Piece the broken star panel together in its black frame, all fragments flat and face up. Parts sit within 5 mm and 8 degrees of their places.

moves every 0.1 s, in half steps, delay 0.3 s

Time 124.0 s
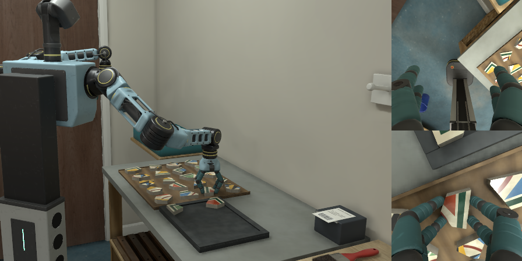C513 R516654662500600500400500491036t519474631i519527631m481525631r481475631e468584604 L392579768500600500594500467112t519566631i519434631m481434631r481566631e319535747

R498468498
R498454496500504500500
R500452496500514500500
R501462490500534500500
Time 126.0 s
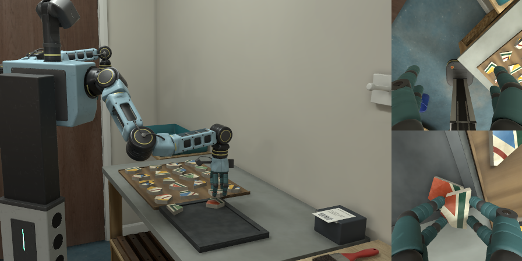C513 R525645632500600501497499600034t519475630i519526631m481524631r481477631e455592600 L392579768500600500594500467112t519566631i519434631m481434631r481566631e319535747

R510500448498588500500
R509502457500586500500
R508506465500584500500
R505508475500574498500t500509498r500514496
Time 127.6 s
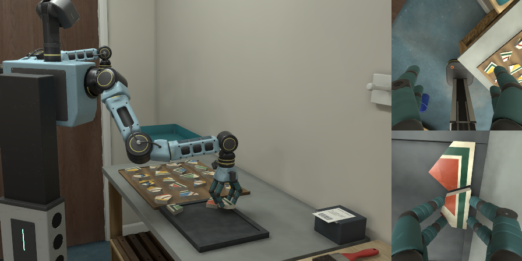C513 R529648614500600500588500548034t519475631i519526631m481524631r481477631e453597605 L392579768500600500594500467112t519566631i519434631m481434631r481566631e319535747

R498512500
R498512502
R498510502
R498508504
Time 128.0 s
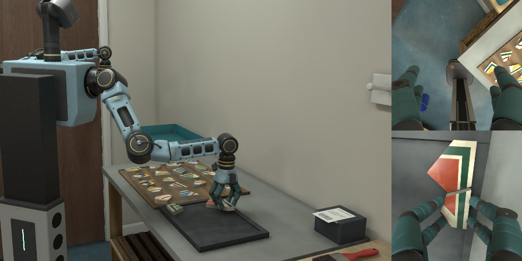C513 R529650614499600500587501548034t519475631i519526631m481524631r481477631e453597605 L392579768500600500594500467112t519566631i519434631m481434631r481566631e319535747

R496506502
hold
hold
hold
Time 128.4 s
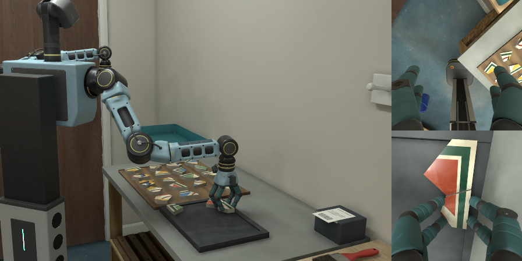C513 R529652615500600500587501548034t519475631i519526631m481524631r481477631e453598606 L392579768500600500594500467112t519566631i519434631m481434631r481566631e319535747

Rt500507499i500487496m500488497r500511497
R498496498t500502500i500496499m500496499r500504499
R498494498t500499500i500501500m500501500r500499500
R498490500t500497500i500503500m500503500r500497500
R498484500t500495500i500505500m500505500r500495500
R496476500500498500500t500485500i500515500m500517500r500483500
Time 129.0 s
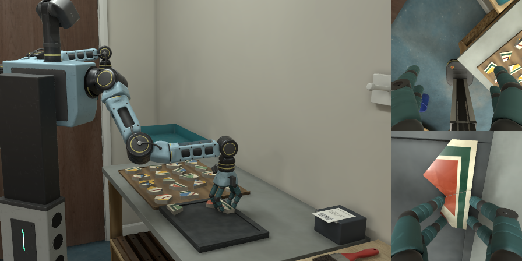C513 R529652615500600500588501548036t519474631i519526631m481524631r481476631e453598606 L392579768500600500594500467112t519566631i519434631m481434631r481566631e319535747

R491474505500490500500t500487500i500512500m500514500r500485500
R483476512500478500500t500491500r500489500
R467484526500456500500i500503500r500496500
R453488542502436500500e468506484
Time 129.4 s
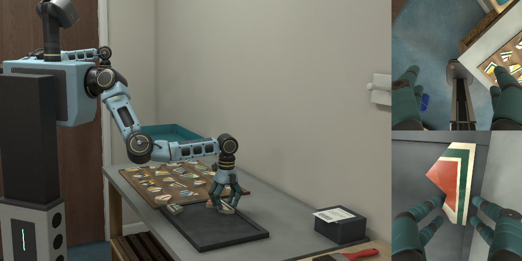C513 R529650615500600500587500549054t519465631i519535631m481534631r481467631e453598606 L392579768500600500594500467112t519566631i519434631m481434631r481566631e319535747

R433494562502422500500
R418496576502416500500
R407498585500412500500e460492467
R404498590500412502500e471478459
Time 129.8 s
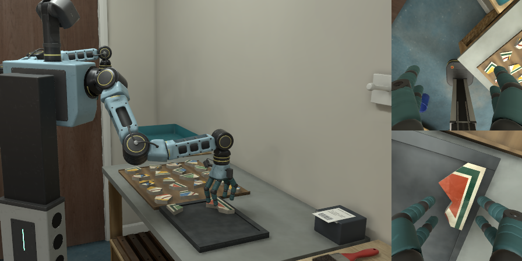C513 R524647620500600500571500570065t519459631i519540631m481540631r481460631e450598603 L392579768500600500594500467112t519566631i519434631m481434631r481566631e319535747

R402500590500412502500e481474462
R406502588502412502500
R414504577502414502500
R429504565502418502500
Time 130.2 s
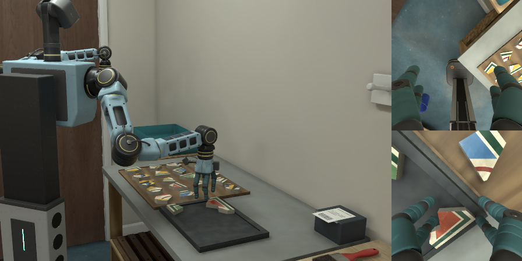C513 R510647635501600499528501596065t519459631i519540631m481540631r481460631e443597598 L392579768500600500594500467112t519566631i519434631m481434631r481566631e319535747

R447504547502434502500
R465504530502452502500
R482504516502472502500
R491502505
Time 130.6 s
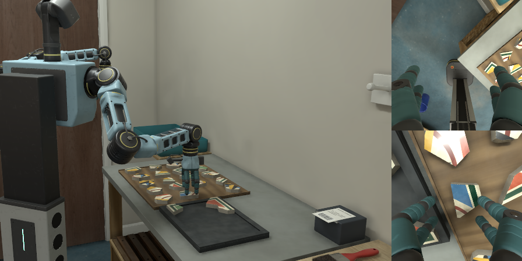C513 R496648648501600499479501598065t519459631i519540631m481540631r481460631e442594594 L392579768500600500594500467112t519566631i519434631m481434631r481566631e319535747

hold
R498498498500500500500
hold
hold
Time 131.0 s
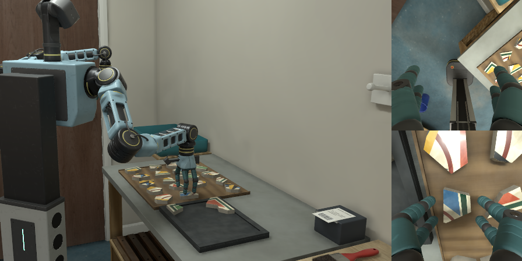C513 R493648651500600500463500593065t519459631i519540631m481540631r481460631e443592593 L392579768500600500594500467112t519566631i519434631m481434631r481566631e319535747

R498514500
R496528500
R496534500
R498526498
R498514498
R498506498
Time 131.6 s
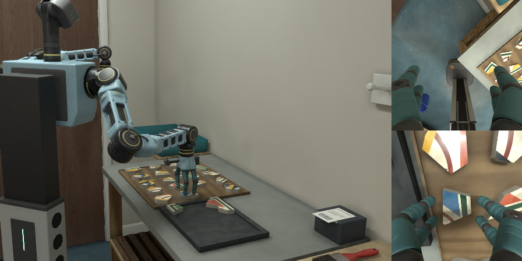C513 R493650651500600500463500593065t519459631i519540631m481540631r481460631e443592593 L392579768500600500594500467112t519566631i519434631m481434631r481566631e319535747

hold
hold
hold
Rt500512500i500488500m500488500r500512500
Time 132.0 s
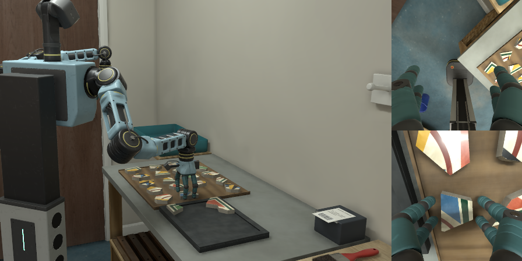C513 R493654651500600500463500593065t519459631i519540631m481540631r481460631e442593593 L392579768500600500594500467112t519566631i519434631m481434631r481566631e319535747

hold
Rt500507500i500493500m500493500r500507500
Rt500501499i500496499m500495499r500505499
Rt500504499i500492498m500487498r500511498
Rt500509498i500486497m500481496r500517496
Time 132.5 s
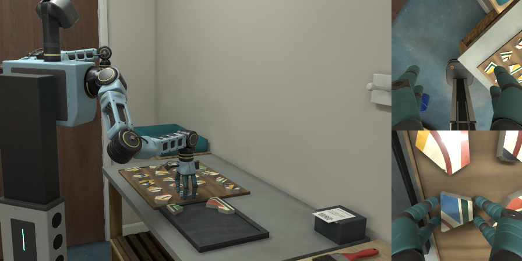C513 R493654651500600500463500593049t519468631i519533631m481534631r481466631e442593593 L392579768500600500594500467112t519566631i519434631m481434631r481566631e319535747

R498488500
R498470500m500483497
R499456492500496500500
R500454480500488500500
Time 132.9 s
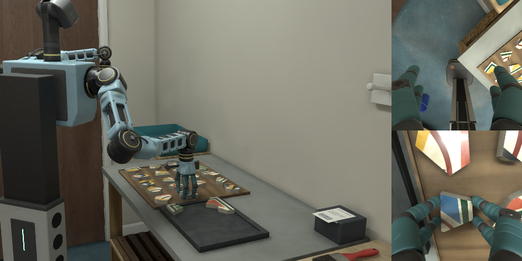C513 R493654651500600500463500593044t519469631i519530631m481533631r481467631e442593593 L392579768500600500594500467112t519566631i519434631m481434631r481566631e319535747

R505464453500472500500
R509474424500452500500
R517484391500436500500e457470461
R520490365500426498500e434490474
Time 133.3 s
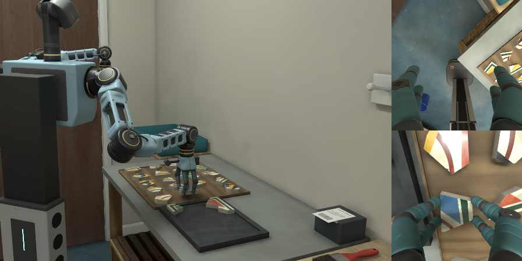C513 R493649650500600500461500592044t519469631i519529631m481533631r481467631e442592592 L392579768500600500594500467112t519566631i519434631m481434631r481566631e319535747

R522496348500422498500e422510491
R521498340498420498500e433508496
R521500338498420498500e450510502
R521500338498420498500e468506502
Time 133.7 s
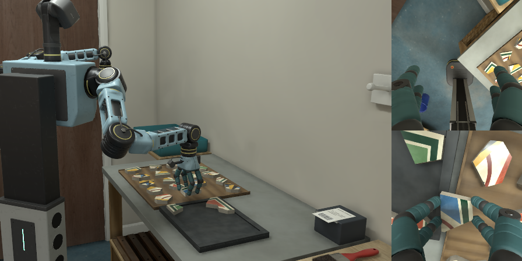C513 R496645634500600501434499575044t519469631i519529631m481533631r481467631e436587586 L392579768500600500594500467112t519566631i519434631m481434631r481566631e319535747

R523502338498420498500e484504500
R521502338498420498500e500496498
R522504344498422498500e512494497
R518506359498424498500e521490493
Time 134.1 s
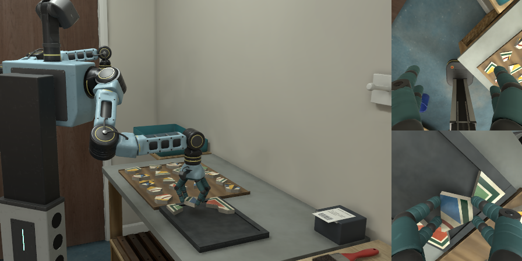C513 R500645608500600501407500537044t519469631i519529631m481533631r481467631e427588585 L392579768500600500594500467112t519566631i519434631m481434631r481566631e319535747

R515510385498434498500e524490495
R510510418496448498500e520498502
R504508451496468498500e515504504
R501504476e509508505
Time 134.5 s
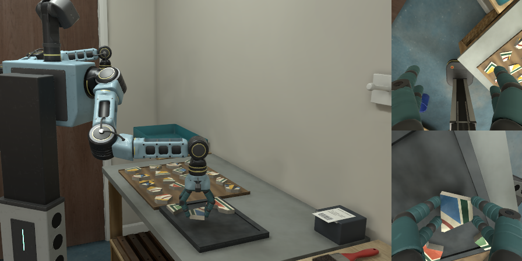C513 R504646582500600501400500492044t519469631i519529631m481533631r481467631e428587585 L392579768500600500594500467112t519566631i519434631m481434631r481566631e319535747

R499502492498494500500
hold
hold
hold
